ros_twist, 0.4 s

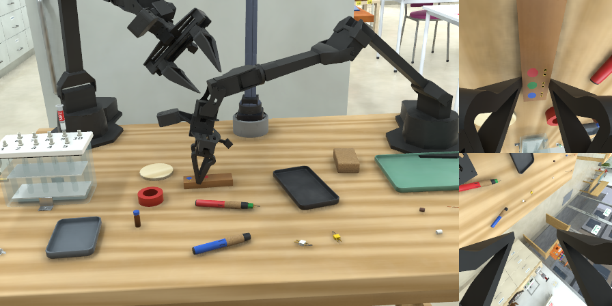R 416 -45 274, 46 64 -62, -5 71 70, 56. L 328 -90 21, 19 -22 -96, 97 21 15, 34. Camera 1312 124 530, -90 -13 -41, -13 99 -3

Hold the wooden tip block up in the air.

right_twist: {linear: {x: 0.000, y: 0.000, z: 0.000}, angular: {x: 0.00, y: 0.00, z: 0.00}}
right_gripper: {position: 0.056}
left_twist: {linear: {x: 0.000, y: 0.028, z: 0.097}, angular: {x: -0.07, y: 0.18, z: 0.32}}
left_gripper: {position: 0.024}
